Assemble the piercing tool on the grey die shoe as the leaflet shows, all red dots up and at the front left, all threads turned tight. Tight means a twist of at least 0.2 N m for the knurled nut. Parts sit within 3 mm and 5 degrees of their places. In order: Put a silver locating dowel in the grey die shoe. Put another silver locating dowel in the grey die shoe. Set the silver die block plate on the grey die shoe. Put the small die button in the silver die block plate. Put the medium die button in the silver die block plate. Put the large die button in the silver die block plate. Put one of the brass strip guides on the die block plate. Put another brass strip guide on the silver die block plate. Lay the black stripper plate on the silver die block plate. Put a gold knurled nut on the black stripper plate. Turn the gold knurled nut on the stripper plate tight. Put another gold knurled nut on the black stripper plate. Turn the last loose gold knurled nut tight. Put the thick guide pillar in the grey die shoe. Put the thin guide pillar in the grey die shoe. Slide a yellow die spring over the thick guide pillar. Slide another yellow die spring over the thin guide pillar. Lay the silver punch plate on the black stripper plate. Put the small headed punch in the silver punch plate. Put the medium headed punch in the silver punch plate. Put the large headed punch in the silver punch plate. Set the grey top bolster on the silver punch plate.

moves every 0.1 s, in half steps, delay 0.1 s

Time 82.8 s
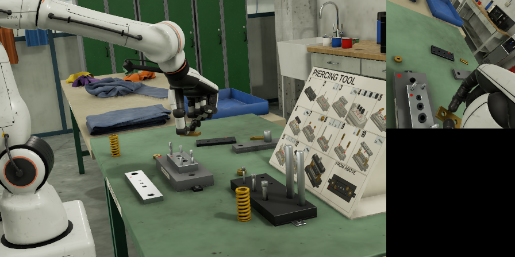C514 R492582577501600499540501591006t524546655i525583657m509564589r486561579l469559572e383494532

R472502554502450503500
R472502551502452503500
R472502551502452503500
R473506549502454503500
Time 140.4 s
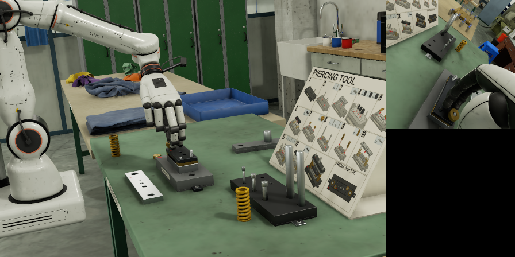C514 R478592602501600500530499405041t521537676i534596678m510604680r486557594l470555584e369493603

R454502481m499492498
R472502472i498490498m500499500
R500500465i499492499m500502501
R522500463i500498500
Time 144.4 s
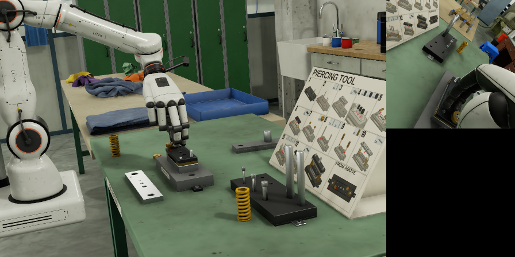C514 R480592603501600499530499405040t522538676i533596678m510603680r486557594l470555584e371493604

R451500485m499489497
R454502481m499492497
R473502474i498490499m500499500
R500500465i499492499m500502501
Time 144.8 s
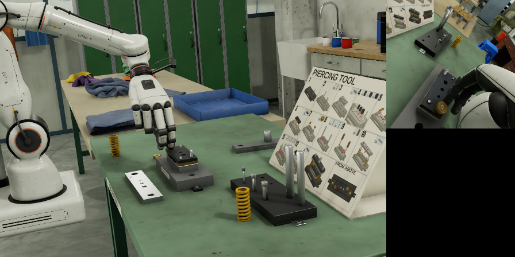C514 R470592599501600500530500405038t522537676i534601679m509593677r486557594l470555585e361494600

R521500462i500498500
R532498467i500501500
R537498485
R541498503i500502500
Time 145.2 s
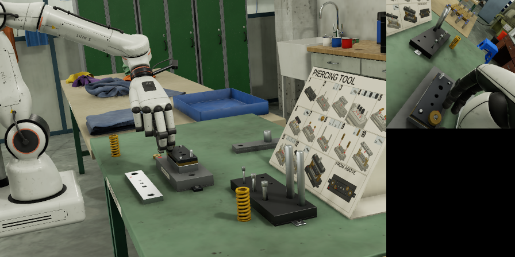C514 R473592592500600501530501405036t522538676i533594678m509595678r486557594l470555585e362494602

R545500513
R548500518t508505500
R538498524t510510500
R519498535t506509499
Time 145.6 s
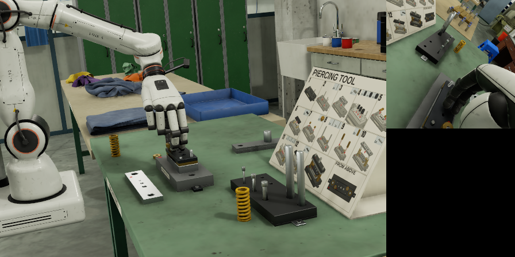C514 R482592594500600500530500405043t519531677i533596678m509595678r486557594l470555585e372493604

R500498542t500502500
R487500540t498499500
R472500524
R461500500
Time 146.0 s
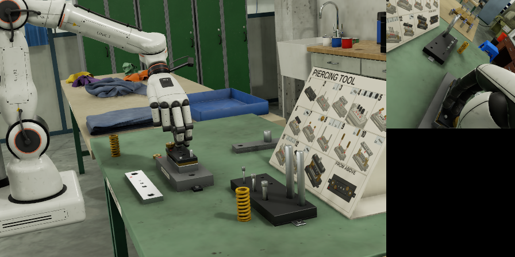C514 R483592603500600500529500404036t523539676i533596678m509595678r486557594l470555585e375493605

R452500486t499499500
R447502485m499492498
R451500485m499489497
R455502483i499494499m500493498
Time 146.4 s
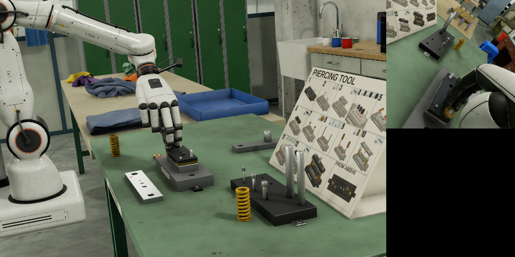C514 R475592601502600500530499405042t522537677i535601679m509599679r486557594l470555585e366493602

R473502474i498490499m500499500
R499500463i499491499m500502501
R521500462i500498500
R533500469i500501500
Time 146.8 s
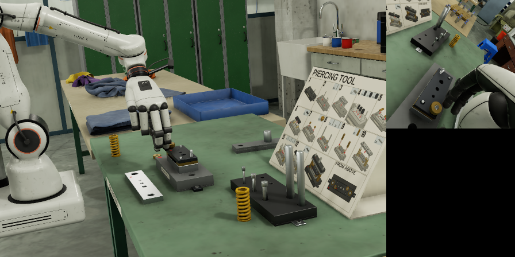C514 R470592596501600500530500405036t521537677i533594678m509594678r486557594l470555585e360494601

R537500485
R540498502i500502500
R545498513
R548498518t509505500
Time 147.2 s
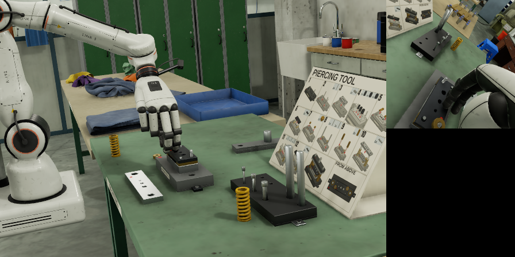C514 R477592592500600501530501404041t514533677i533595678m509595678r486557594l470555585e367493603

R539498526t511510499
R520500537t506510499
R507498531t500502500
Rt498499500
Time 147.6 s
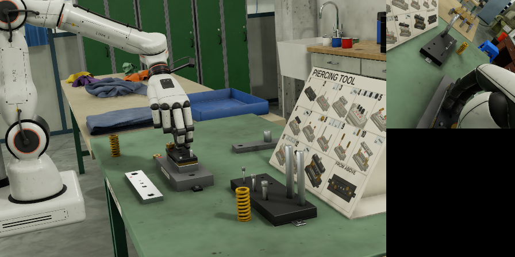C514 R485592598500600500529500404036t524538676i533596678m509595678r486557594l470555585e375493605

hold
R499500498
R498500501t499499500
R493500511
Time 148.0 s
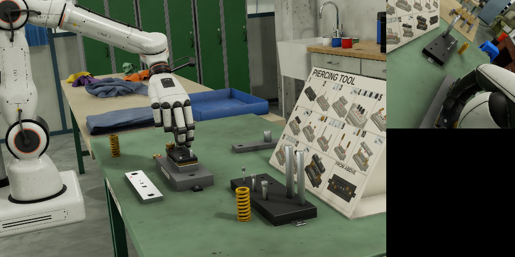C514 R485592600500600500529500404037t522538676i533596678m509595678r486557594l470555585e375493605

R483500526
R470498520
R461498500
R452502486501502502500
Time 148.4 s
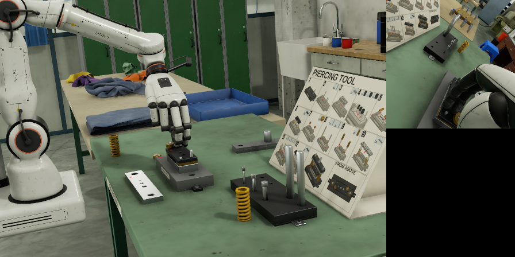C514 R482592604501600500530499405039t521537676i533596678m509599679r486557594l470555585e373493604

R448502487m499491497
R451500485m499489496
R454502481i499494499m500492497
R472502472i498489498m500499500
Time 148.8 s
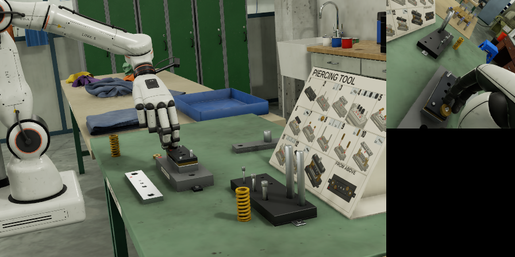C514 R473592601501600500530500405042t521537676i535604679m509595677r486557594l470555585e364493601

R499498463i499491498m500502501
R521500462i500498500
R533500469i500502501m500502501
R537500485
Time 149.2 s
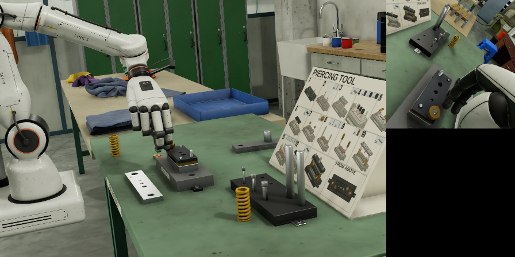C514 R471592594501600501529500404036t521537676i534593677m509595677r486557594l470555585e361494601

R542498500
R545498513
R546498519t510504501
R541498529t515508501
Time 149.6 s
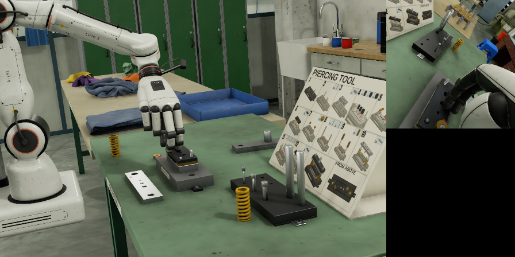C514 R479592593499600501529501404044t510530676i534595678m509596678r486557594l470555585e369493603

R523500535t509511499
R501500541t501503499
R484498540t497499500
R472498524
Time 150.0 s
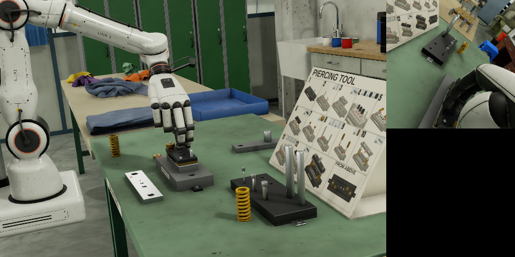C514 R484592600500600500529500404035t525540676i534595678m509596678r486557594l470555585e376493605

R461500500t498498500
R452502486
R447502485m498491498
R451500485m499489497
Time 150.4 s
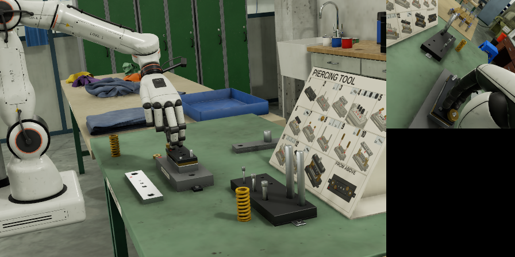C514 R477592602501600500530499405041t522537677i534595678m510604680r486557594l470555585e369493603

R454502481m500492497
R472500472i498490498m500499499
R499498463i499492498m500502501
R520500463i500498499
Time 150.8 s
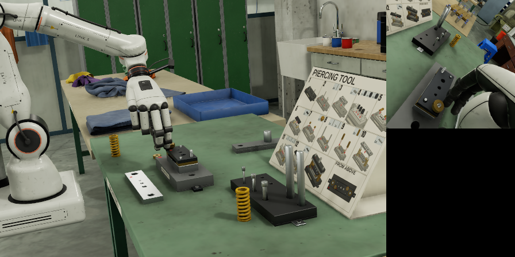C514 R469592598501600500529500404036t522537676i534596678m509593677r486557594l470555585e360494600

R533500469i500501500m500502501
R537500485i500502501
R542498500
R545498513
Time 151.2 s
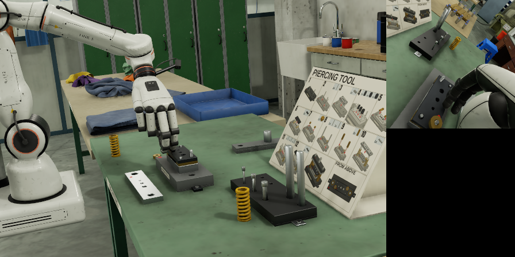C514 R475592592500600501529501404039t519535677i534595678m509596678r486557594l470555585e365493603

R548498518t508505500
R539498526t512510500
R519500535t507510499
R500500542t501502500
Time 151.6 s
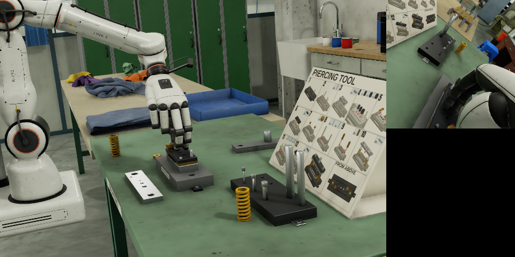C514 R484592596500600500529500404038t522536677i534596678m509596678r486557594l470555585e374493604

R487498540t498499500
R474498523
R461500500
R451502487
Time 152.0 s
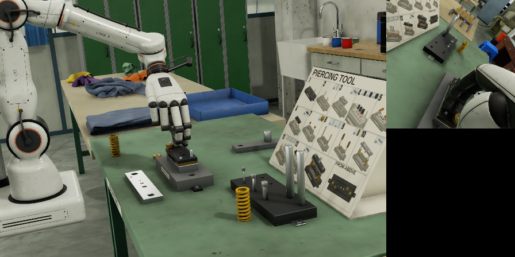C514 R482592604501600499529499404038t522538677i534596678m509598679r486557594l470555585e374493604

R447502485m499492498
R451500485m499489497
R454502481m500492497
R472500472i498490498m500499500
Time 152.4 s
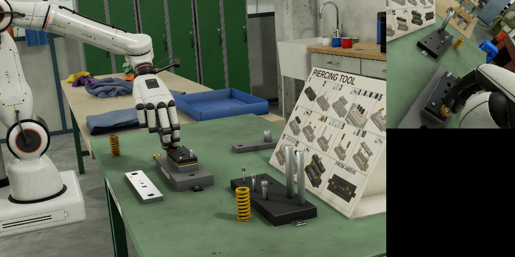C514 R473592600501600500530500405041t522537677i535604680m509596678r486557594l470555585e364493601

R499498463i499492498m500502501
R520500463i500498499
R533500469i500501500
R539500484i500502501m500501500
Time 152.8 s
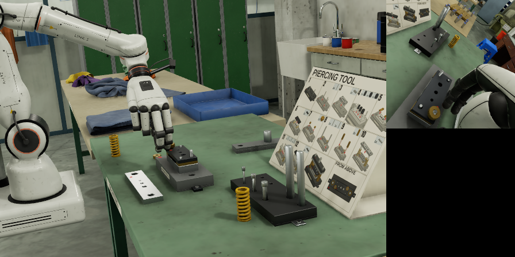C514 R471592594501600501529500404036t522537677i533594677m509595678r486557594l470555585e361494601

R542498500
R545498513
R546498519t509505500
R528498523t513510500
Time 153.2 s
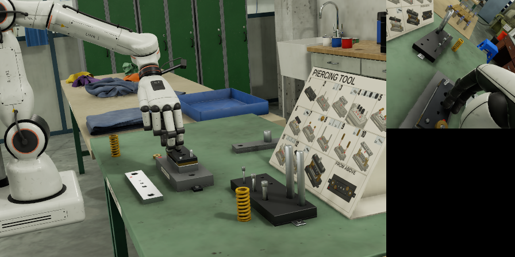C514 R479592593499600501529501404046t512529677i533596678m509596678r486557594l470555585e369493604

R492500526499500498500t507510499
R472500519501480497500t501502500
R472498503501452497500t498499500
R479498496500436500500t497498500
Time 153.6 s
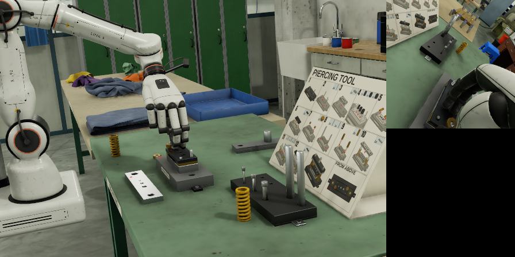C514 R480592598500600500535500406035t524539677i533596678m509596678r486557594l470555585e369493603

R488498496500432500500
R495498499502452499500
R497498499501480497500
hold
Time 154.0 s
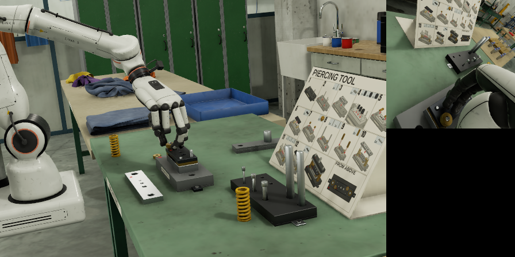C514 R477592597500600500572500430037t522537677i533596678m509596678r486557594l470555585e353495601

hold
Rt500501500i500498500m500499500
R499500498502500499500t500505500i500494500m500495500
hold
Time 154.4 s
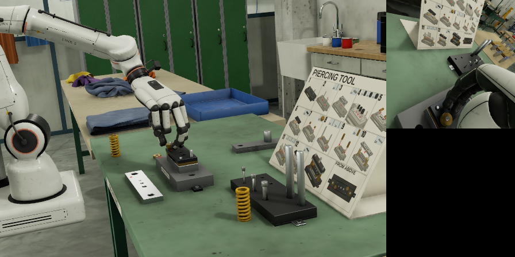C514 R477592597501600500573499432036t522538677i533594678m509595678r486557594l470555585e352496601

R499500498t500505500i500494500m500495500
Rt500504500i500494500m500495500
Rt499504500i500494500m500495500
Rt499504500i500494500m500495500
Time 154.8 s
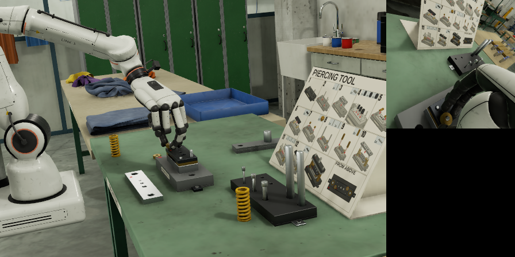C514 R477592597501600500573499432022t522544677i533586678m509588678r486557594l470555585e351496601

Rt500501500m500495500
Rt500499500i500499499m500495500
Rt500507498i499495498m500497499
Rt502521494i498489496m500493496r500500497l500501497
Rt503533488i497483494m499487493r500500496l501500496
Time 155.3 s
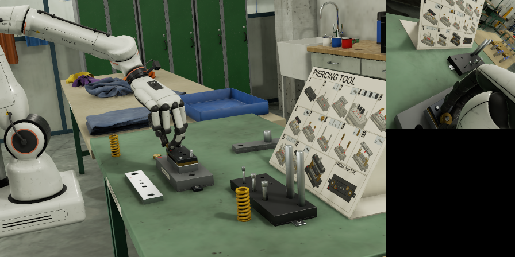C514 R477592597501600500573499432017t521545677i534583678m509584678r486557594l470555584e351496601

R499500498500502500500t502527491i498486495m499489494r500500496l501501496
R499498498500508500500t502524492i497487496m499490495r500500496l501501496
R501498497500514500500t502525491i497486495m500490495r500500496
R501498497500516500500t502524492m500490496r500501496l501501497
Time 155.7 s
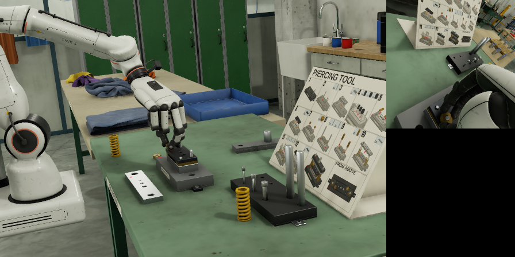C514 R477592597501600500570499429014t521547676i534583678m508583677r486557588l470557579e352496601

R499498498500516500500t503527490m500489495r500501496l500501497
R499498498500516500500t504531489i496484494m499487494r500501496l500501497
R499498498498518501500t505534487i496482493m499485493r500501496l500501497
R501498497498518501500r499501497l500501497
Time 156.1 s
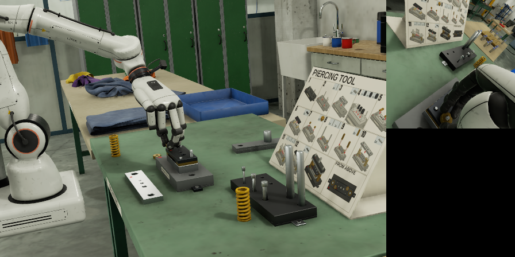C514 R477592597502600500561499421014t519548676i534582678m509583677r486558583l470558575e355495601

R501498497501518502500t507534487r499501497
R498498497501518502500r499502498
R498498497500516500500
R498498497500516500500
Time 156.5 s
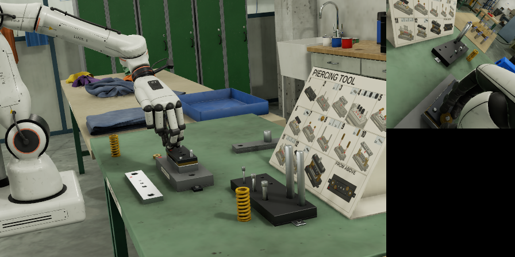C514 R477592597501600500550499413013t518548676i535581678m509583677r486560580l469559573e359494601

R498498497500518500500
R498498497498518501500t509534487r500501499
R498498497499518503500
R498498497501518502500
